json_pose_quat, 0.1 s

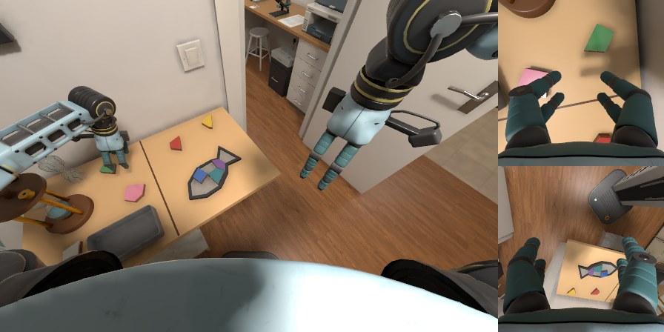R 317 -155 301, 0 0 -100, -78 63 0, 112, tips 19 -66 131, 19 66 131, -19 66 131, -19 -66 131. L 441 468 85, -11 29 -95, 93 38 0, 54, tips 19 35 131, 19 -36 131, -19 -34 131, -19 34 131. Base. Camera 122 3 572, 52 1 -85, 3 -100 0
{"right": {"position": [0.317, -0.155, 0.301], "rotation": [0.002, 0.430, -0.903, 0.001], "gripper": 0.112, "thumb": [0.019, -0.066, 0.131], "index": [0.019, 0.066, 0.131], "middle": [-0.019, 0.066, 0.131], "ring": [-0.019, -0.066, 0.131]}, "left": {"position": [0.441, 0.468, 0.085], "rotation": [0.129, -0.551, -0.820, -0.088], "gripper": 0.054, "thumb": [0.019, 0.035, 0.131], "index": [0.019, -0.036, 0.131], "middle": [-0.019, -0.034, 0.131], "ring": [-0.019, 0.034, 0.131]}, "base": [0.000, 0.000, 0.000]}

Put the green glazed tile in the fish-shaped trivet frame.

{"right": {"rotation": [0.002, 0.430, -0.903, 0.000]}, "left": {"position": [0.443, 0.544, 0.080], "rotation": [0.199, -0.623, -0.737, -0.170], "index": [0.019, -0.035, 0.131], "middle": [-0.019, -0.035, 0.131]}}
